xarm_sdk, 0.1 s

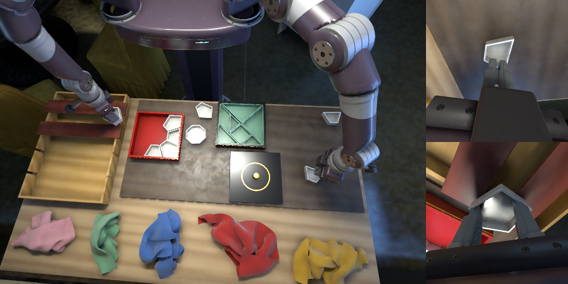R 303 -289 890, 0 0 -100, -71 -71 0, 48. L 481 490 889, 0 -1 -100, -95 32 0, 4. Base. Camera 664 157 1645, -34 -5 -94, -7 100 -3
right.set_servo_cartesian([303.4, -288.6, 889.7, -179.8, -0.1, -45.0])
right.set_gripper_position(437)
left.set_servo_cartesian([481.1, 490.0, 889.0, -179.8, -0.6, -109.0])
left.set_gripper_position(36)
base.move(0.0, 0.0, 0.0)

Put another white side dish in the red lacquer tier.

right.set_servo_cartesian([303.3, -288.5, 889.9, -179.8, 0.0, -45.0])
right.set_gripper_position(491)
left.set_servo_cartesian([482.1, 490.5, 876.7, -180.1, -0.2, -109.0])
left.set_gripper_position(63)
base.move(0.0, -0.2, 0.0)
